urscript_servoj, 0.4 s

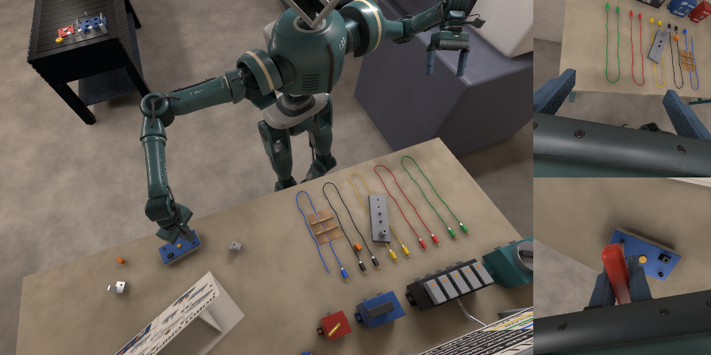R joints 71 105 -85 83 -83 77 -54, 261 -663 132, 1 0 -100, 52 -85 0, 16. L joints -12 60 53 133 -80 91 10, 343 339 321, 58 -45 -68, -42 -88 23, 110. Torso joints 486. Base. Camera 700 -551 1025, -45 22 -87, 55 83 -7
servoj([1.2373, 1.8262, -1.4793, 1.4498, -1.4561, 1.3442, -0.9360]) # right
rq_move(218) # right
servoj([-0.2026, 1.0431, 0.9213, 2.3246, -1.3957, 1.5870, 0.1788]) # left
rq_move(0) # left
set_torso([0.486])
set_base([0.000, 0.000, 0.0000])

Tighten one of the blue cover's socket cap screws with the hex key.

servoj([1.2612, 1.8265, -1.4971, 1.4549, -1.4676, 1.3494, -1.8356]) # right
rq_move(255) # right
servoj([-0.2036, 1.0413, 0.9207, 2.3249, -1.3972, 1.5866, 0.1773]) # left
set_base([0.000, 0.000, 0.0001])
